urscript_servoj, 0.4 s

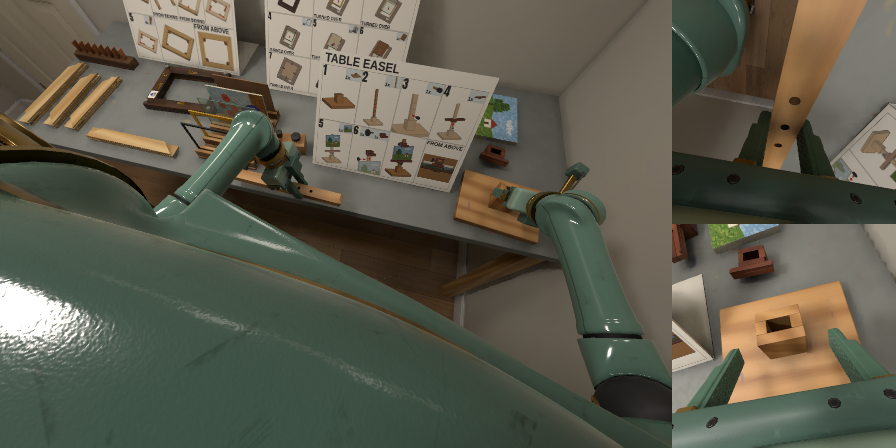R joints 29 21 -36 77 34 -60 38, 587 -204 904, 63 10 -77, 16 -99 0, 93. L joints 0 24 2 97 80 -108 -40, 359 298 867, 9 -37 -93, 97 23 0, 29. Torso joints 468. Base. Head 30 66. Camera 81 29 1481, 35 20 -91, 50 -87 0
servoj([0.5124, 0.3690, -0.6230, 1.3358, 0.5873, -1.0514, 0.6708]) # right
rq_move(39) # right
servoj([-0.0051, 0.4152, 0.0327, 1.6988, 1.3932, -1.8867, -0.6958]) # left
rq_move(187) # left
set_torso([0.468])
set_base([0.000, 0.000, 0.0000])
set_head([0.5187, 1.1551])

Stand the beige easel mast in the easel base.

servoj([0.5763, 0.3059, -0.6524, 1.1391, 0.5525, -0.9115, 0.6023]) # right
servoj([-0.0028, 0.4151, 0.0310, 1.6977, 1.3923, -1.8880, -0.6934]) # left
rq_move(210) # left
